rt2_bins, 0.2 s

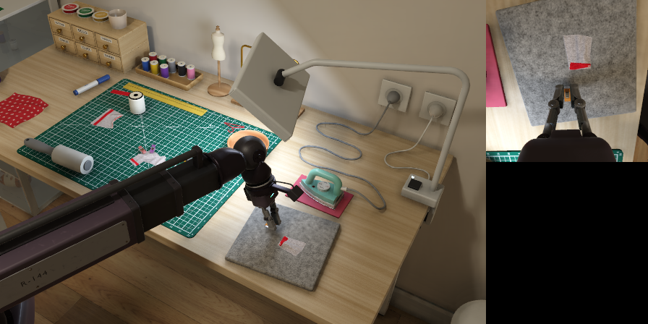R 672 201 38, 25 -25 -94, -71 -71 0, 9. Camera 407 -594 943, 18 74 -65, 97 -23 0

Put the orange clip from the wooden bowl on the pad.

0 129 127 125 139 139 129 255
